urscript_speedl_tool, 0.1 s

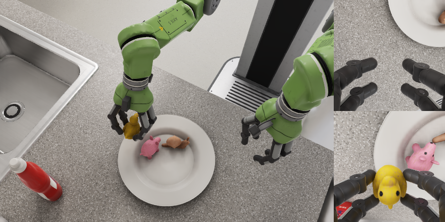R -101 730 344, -15 93 -35, 92 1 -38, 32, tips 18 -23 147, 18 24 146, -18 22 147, -18 -21 146. L 206 663 268, -18 98 -11, -48 1 87, 30, tips 19 23 146, 18 -23 147, -18 -23 147, -18 24 147. Camera 827, -1 88 48, 100 1 0

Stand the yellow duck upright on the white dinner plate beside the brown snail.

speedl(in_tool([-0.038, 0.231, 0.012, -0.17, -0.02, -0.28]), a=5) # right
rq_move(221) # right
set_thumb([0.000, 0.000, 0.000]) # right
set_index([0.000, 0.000, 0.000]) # right
set_middle([0.000, 0.000, 0.000]) # right
set_ring([0.000, 0.000, 0.000]) # right
speedl(in_tool([0.000, 0.000, 0.000, 0.00, 0.00, 0.00]), a=5) # left
rq_move(194) # left
set_thumb([0.000, 0.000, 0.000]) # left
set_index([0.000, 0.000, 0.000]) # left
set_middle([0.000, 0.000, 0.000]) # left
set_ring([0.000, 0.000, 0.000]) # left
